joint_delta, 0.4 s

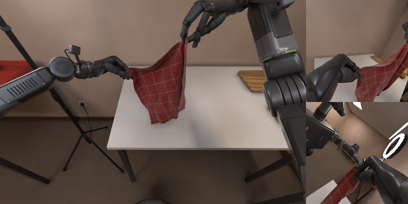R joints 90 22 -34 55 125 -109 -57, 492 -112 1199, -18 49 -85, -37 77 52, 0, tips 9 59 117, 20 37 120, 4 67 125, -13 52 122, -27 54 109. L joints 81 53 -75 96 122 -28 19, 555 96 1049, -10 -85 -52, -95 24 -21, 0, tips 15 -41 126, 21 -52 126, 4 -48 126, -12 -47 122, -27 -49 109. Torso joints 258. Base. Head 0 42. Camera 112 1 1349, 69 0 -72, 0 -100 0

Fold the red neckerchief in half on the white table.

R483511508498502501490500t511520486i498489494m500490496l500500500 L612548436553384480656500t502476491i498515494m500506497r500499500l500500500 B500500500 E499500
